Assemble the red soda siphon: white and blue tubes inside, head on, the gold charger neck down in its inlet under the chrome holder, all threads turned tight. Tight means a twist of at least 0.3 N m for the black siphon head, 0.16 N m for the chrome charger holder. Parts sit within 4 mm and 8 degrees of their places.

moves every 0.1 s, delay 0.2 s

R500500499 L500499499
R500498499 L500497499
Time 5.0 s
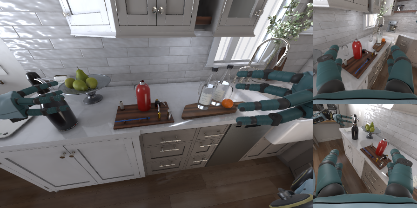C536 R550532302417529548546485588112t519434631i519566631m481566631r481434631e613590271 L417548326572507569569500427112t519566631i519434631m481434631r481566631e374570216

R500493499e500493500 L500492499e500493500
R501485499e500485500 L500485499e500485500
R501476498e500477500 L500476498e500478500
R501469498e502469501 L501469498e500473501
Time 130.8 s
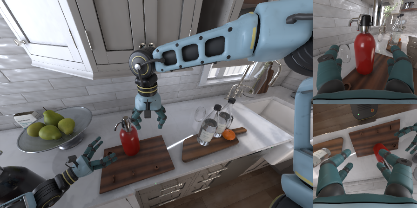C537 R493573318500600500400500494061t519462632i519539631m481538631r481462631e561501287 L439619318564500577577500436112t519566631i519434631m481434631r481566631e376575219

done
